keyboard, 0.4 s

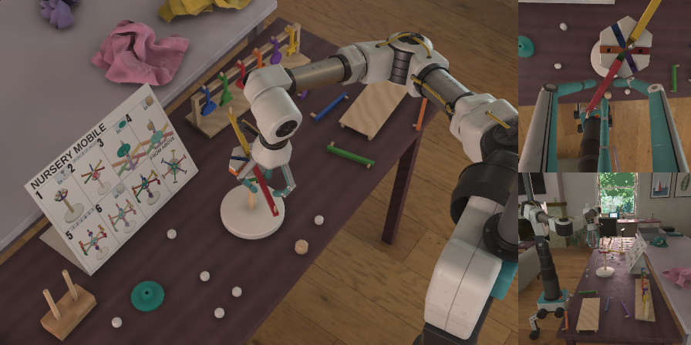R 7 1350 1002, -7 99 15, 93 1 37, 40, tips 0 -26 199, 23 13 199, -23 13 199. Base. Camera 1574, -1 79 61, 100 1 0

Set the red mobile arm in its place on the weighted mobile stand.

> f1 x3 thumb 0 3 0 index -1 -1 0 middle 2 -2 0
